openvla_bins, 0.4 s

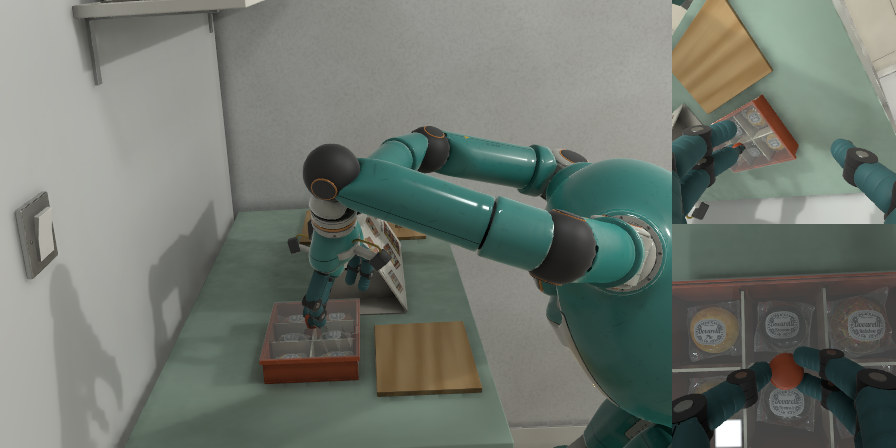R -41 164 1484, -29 91 29, 1 -29 96, 16, tips 0 -17 145, 12 15 146, -12 17 146. L 4 107 1182, 4 73 68, -59 57 -57, 72, tips 0 45 145, 12 -44 147, -12 -44 147. Base. Camera 671, -6 -95 -30

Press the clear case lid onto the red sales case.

129 125 128 129 127 125 37 128 109 137 128 143 134 128 143 133 128 128 128 128 128 128 147 128 128 128 128 128 128 128 128 128 128 128 128
